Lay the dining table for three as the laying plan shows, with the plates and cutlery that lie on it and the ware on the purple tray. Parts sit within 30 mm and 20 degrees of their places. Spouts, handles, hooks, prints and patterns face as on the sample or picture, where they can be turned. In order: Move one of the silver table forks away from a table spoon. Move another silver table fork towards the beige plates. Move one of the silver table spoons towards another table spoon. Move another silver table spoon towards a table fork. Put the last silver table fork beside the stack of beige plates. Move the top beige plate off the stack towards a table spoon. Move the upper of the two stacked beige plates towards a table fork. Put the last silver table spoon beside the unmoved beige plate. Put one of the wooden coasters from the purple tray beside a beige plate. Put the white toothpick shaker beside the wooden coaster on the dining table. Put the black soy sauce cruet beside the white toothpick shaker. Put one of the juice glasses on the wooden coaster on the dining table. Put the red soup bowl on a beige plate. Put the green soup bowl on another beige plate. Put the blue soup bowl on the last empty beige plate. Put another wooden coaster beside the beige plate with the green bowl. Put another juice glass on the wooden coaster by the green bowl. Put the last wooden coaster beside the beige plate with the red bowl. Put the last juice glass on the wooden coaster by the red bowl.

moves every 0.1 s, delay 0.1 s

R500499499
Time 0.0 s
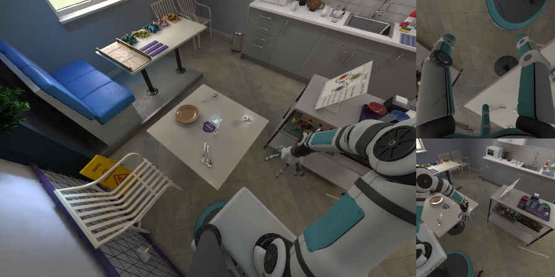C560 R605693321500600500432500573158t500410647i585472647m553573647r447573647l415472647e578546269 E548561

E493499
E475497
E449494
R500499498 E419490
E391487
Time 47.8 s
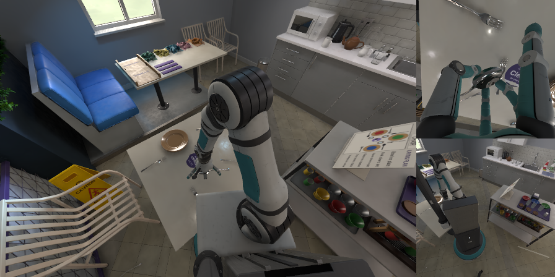C554 R494702338500600499492501600039t500473647i600467640m516523646r485521647l410471645e514544308 E495554

R526499513501518500500
R526499513500518500500
R527499513500518500500
R527499512500518499500
R527499511500518499500
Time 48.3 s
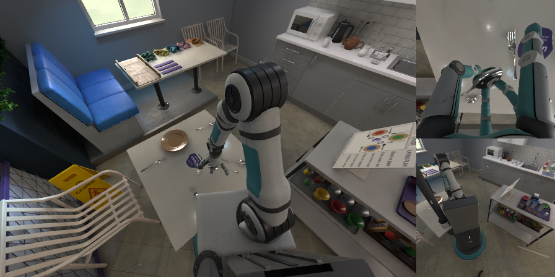C554 R508702346500600500527500596039t500473647i600467640m516523646r485521647l410471645e522544313 E495554

R527499512501518500500
R527499512501519500500
R527499512500519499500r502495498l501500500
R527499512500518499500
R527501512500518500500
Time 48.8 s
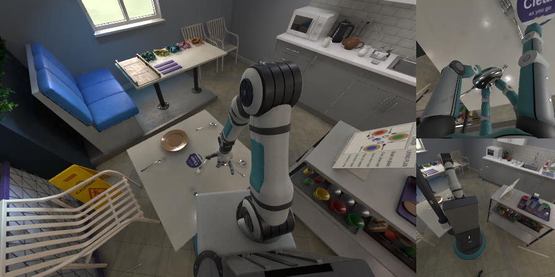C554 R521702352500600500556500583039t500473647i600467640m516523646r485521647l410471645e530545316 E495554

R526505511500517500500
R522519509500515500500
R517533507501512499500
R510541504501506499500
R504542502501502500500
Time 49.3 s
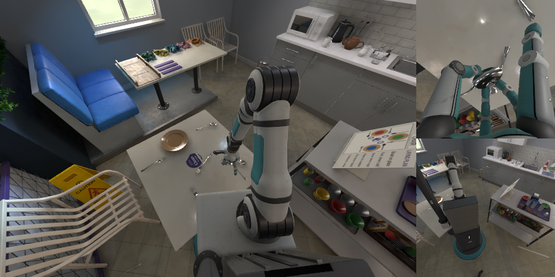C554 R533713358500600500579500562039t500473647i600467640m516523646r485521647l411471645e536551326 E495554

R502540499
R501536498
R500526499
R500517499
R501508499500500500500
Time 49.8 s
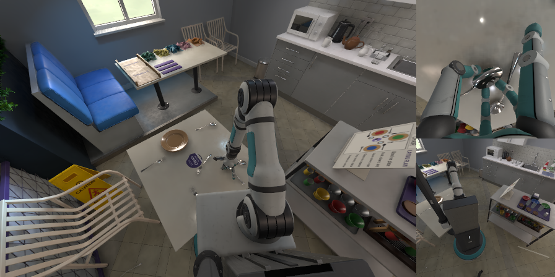C554 R534732358500600500579500561039t500473647i600467640m516523646r485521647l411471645e536568340 E495554

hold
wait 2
Rt500503499m499497499r501497499
Rt500499500m500499500r500499500
Rm500501500r500501500
Rm501501500r499501500
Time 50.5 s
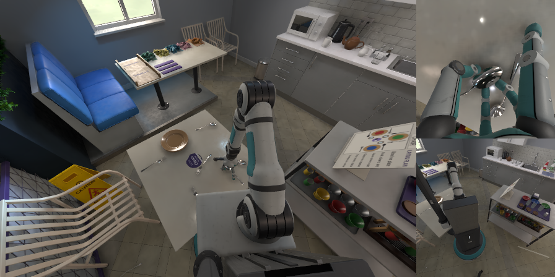C554 R534733359500600500579500561039t500472647i600467640m516523646r485521647l411471645e535570342 E495554

Rt500500499m501501500r499501500
Rt500499500m501501500r499501500
Rt500495500m503504500r497504500l498499499
Rt500494500i506498495m504505500r496506500l488496493
Ri509497493m503503500l484495491
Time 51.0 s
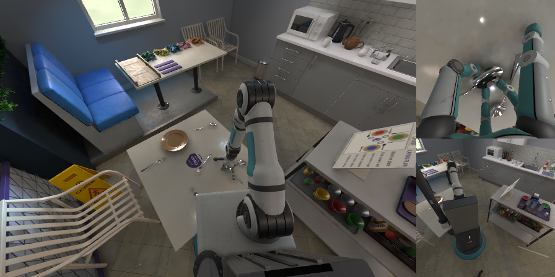C554 R534733358500600500579500561043t500470647i600467640m518524647r483523647l411471645e535570342 E495554

Rt500498500i507498495l484495490
Rl488496491
Ri504499496l493498494
R500493499i506498495l495498495
R500482499i506498495l497499497
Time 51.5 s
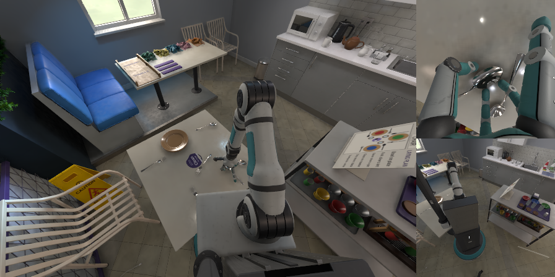C554 R534733358500600500579500561054t500465647i607465635m521528647r480528647l392465633e535570342 E495554

R501471502500499500500
R500462507500497500500
R499464520500494500500l499500499
R497476536500488500500i501500499
R496485547500485500500
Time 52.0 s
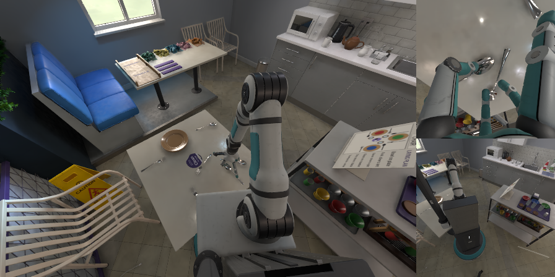C554 R533718363500600500576499565054t500465647i612464630m521528647r480529647l388464630e536558333 E495554

R496488550500484500500
R496488550500484500500i502499498
R496488549500484500500
R496487548500484500500
R496488546500485501500i501500499
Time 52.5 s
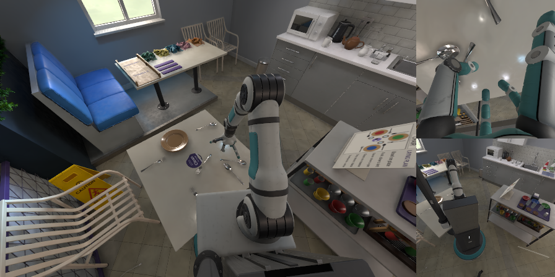C554 R531712387500600500556500583054t500465647i612464630m521528647r480529647l387464629e536562336 E495554

R497490541501487501500
R498492531501490500500
R499494519500493500500
hold
Ri502499498
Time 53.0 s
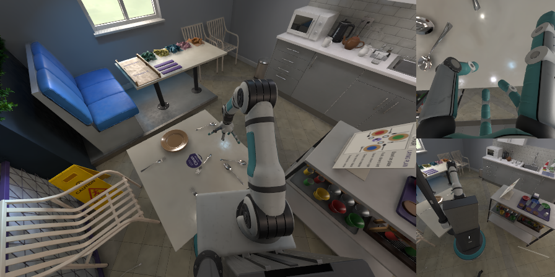C554 R528707408500600500534500594054t500465647i611464631m521528647r480529647l387464629e535568340 E495554

hold
hold
B501497503
B506488514
B513475528
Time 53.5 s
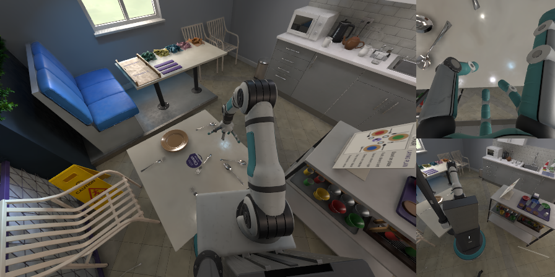C554 R528706409500600500533500595054t500465647i613463629m521528647r480529647l387464629e536569341 E495554

B519462541
R503500501 B523453551
B526449557
B528448558
B527451556
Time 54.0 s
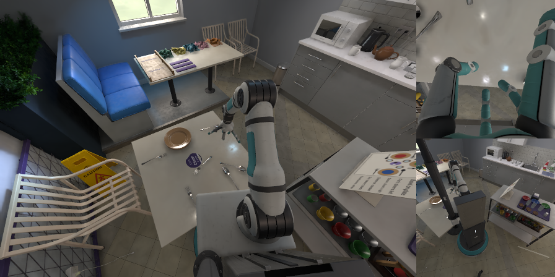C554 R529706410500600500533500594054t500465647i613463629m521528647r480529647l387464629e535569341 E495554

B523457549
B517466539
B511477526
B505490512
hold
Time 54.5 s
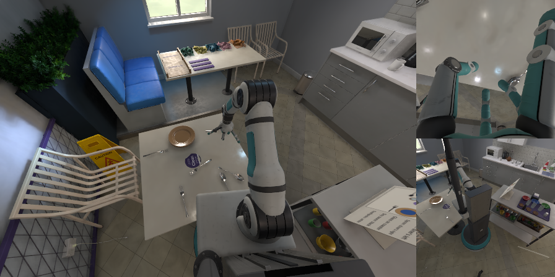C554 R528707409500600500533501595054t500465647i613463629m521528647r480529647l387464629e534569340 E495554

hold
hold
hold
hold
hold
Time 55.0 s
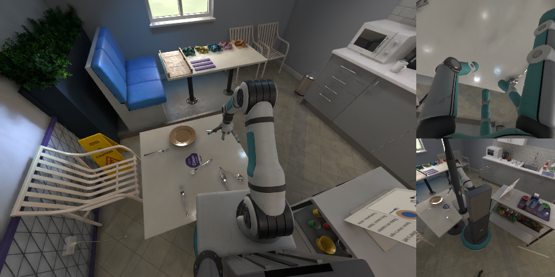C554 R528706409500600500533500595054t500465647i613463629m521528647r480529647l387464629e535569341 E495554

hold
hold
R503499509500497500500t500498500m501503500r498502500
R505499520500494500500
R507499529500490500500t500498500m501502500
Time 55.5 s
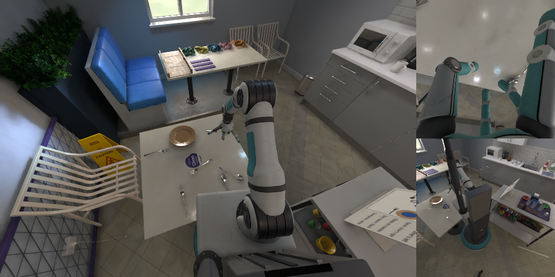C554 R529706411500600500531500595055t500464647i613463629m521528647r479529647l387464629e536570342 E495554

R508499536500488500500
R509499541500487500500
R510499542501487500500
R509499540501487500500
R508499537501488500500
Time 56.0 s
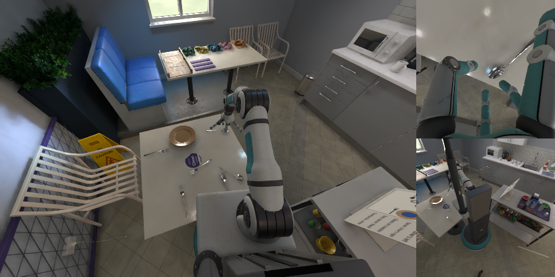C554 R533706431500600499510501600059t500462647i613463629m522530647r478531647l387464629e538584349 E495554

R507499529501491500500
R505499520501493500500
R503498510
hold
hold
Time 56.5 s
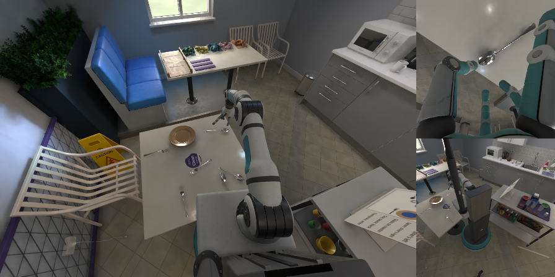C554 R535706445500600500494500600059t500462647i613463629m522530647r478531647l387464629e539598353 E495554

hold
R499512499
R498526499
R498539498
R498544498500501501500
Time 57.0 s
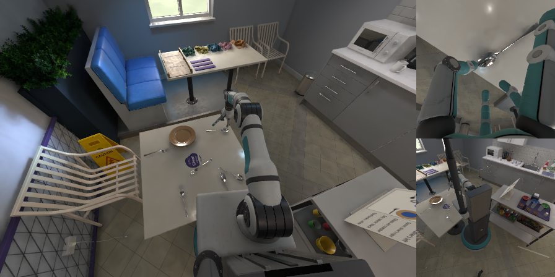C554 R535710445500600500494500600059t500462647i613463629m522530647r478531647l387464629e539603354 E495554

R498542498
R499534499
R500523499
R501515498
R501506499
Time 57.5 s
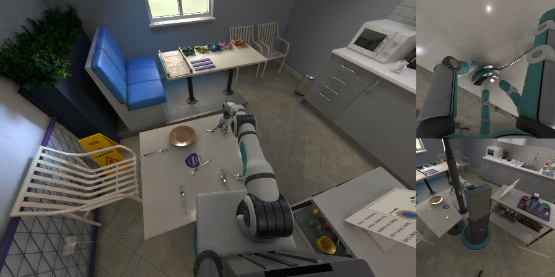C554 R534731445499600499495500600059t500462647i613463629m522530647r478531647l387464629e538620355 E495554

R501502498
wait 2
Rt500503500m498497500r502498500
Rt500507500m496495500r504495500
Rt500510500m494492500r506492500
Rt500511500m493491500r507491500
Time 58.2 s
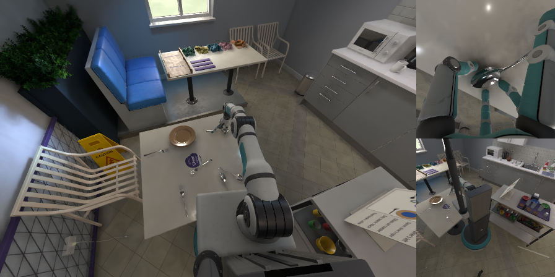C554 R534733446500600500495500600057t500463647i613463629m521529647r478529646l387464629e538622356 E495554

Rt500512500m493490500r507491500
Rt500507500m496495500r507491500
Rt500503498i499500500m499498498r501499498l500500501
Rt500506495i497501502m497495496r502496496l504501503
Rt500508495i494502506m496494496l506502505
